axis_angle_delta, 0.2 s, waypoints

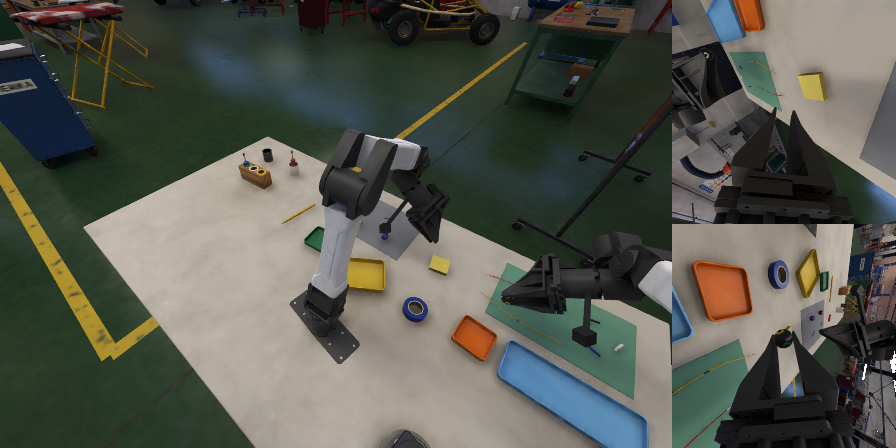R 362 34 125, -30 77 -57, -19 53 82, 22. L 395 247 109, 21 -75 -63, 30 66 -69, 20. Camera -107 61 647, 46 53 -72, 75 -66 0

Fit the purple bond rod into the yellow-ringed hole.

right position: 0.0 0.0 -0.8; rotation: 0.30 -0.75 0.59 18.0; gripper: 1.2
left position: 0.8 2.6 -0.4; rotation: 0.71 -0.34 -0.61 7.9
